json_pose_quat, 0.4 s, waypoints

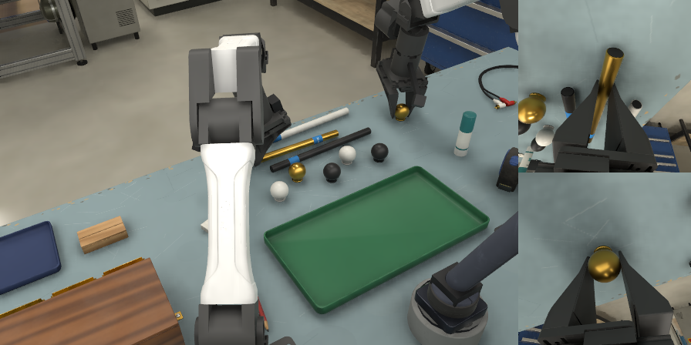R 448 -300 16, 20 -4 -98, 34 94 3, 34. L 477 64 13, -1 -26 -97, 100 -5 0, 15. Camera -239 373 614, 71 -31 -63, -46 -89 -7
{"right": {"position": [0.448, -0.300, 0.016], "rotation": [0.102, 0.173, 0.980, -0.001], "gripper": 0.034}, "left": {"position": [0.477, 0.064, 0.013], "rotation": [0.091, 0.717, 0.684, -0.095], "gripper": 0.015}}

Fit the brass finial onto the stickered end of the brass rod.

{"right": {"position": [0.445, -0.299, 0.021], "rotation": [0.096, 0.173, 0.980, 0.001], "gripper": 0.022}, "left": {"position": [0.476, 0.064, 0.014], "rotation": [0.088, 0.717, 0.685, -0.096], "gripper": 0.005}}
